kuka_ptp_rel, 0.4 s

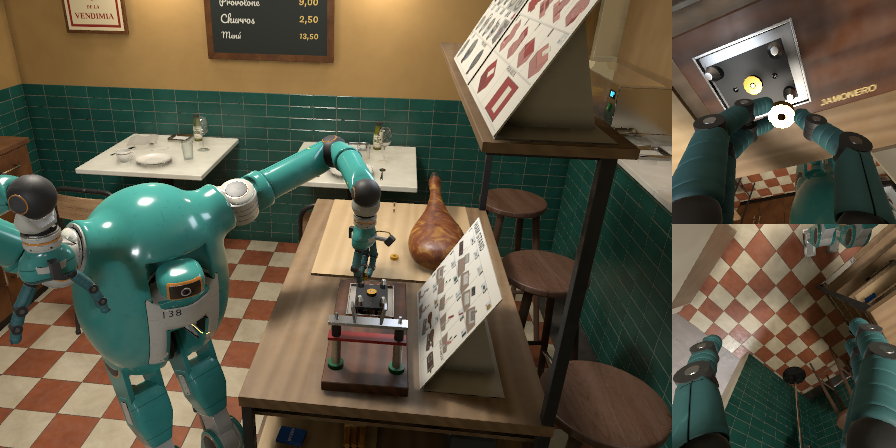R joints 15 130 23 113 137 -94 -53, 301 -321 1194, 0 0 -100, 0 100 0, 126, tips 0 -75 146, 12 74 147, -12 74 147. L joints 81 106 -66 118 -73 85 -38, 356 405 1025, 0 -1 -100, 33 -94 1, 19, tips 0 18 145, 12 -19 146, -12 -17 147. Torso joints 473. Base. Camera 1226 -531 1767, -65 63 -42, 69 73 1

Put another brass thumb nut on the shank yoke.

R: PTP_REL {A1 0.01, A2 -0.07, A3 -0.04, A4 -0.03, A5 -0.05, A6 -0.03, A7 -0.04}
L: PTP_REL {A1 6.28, A2 -13.61, A3 3.64, A4 -10.55, A5 -0.90, A6 9.92, A7 11.30}
L: GRIP(3.8)
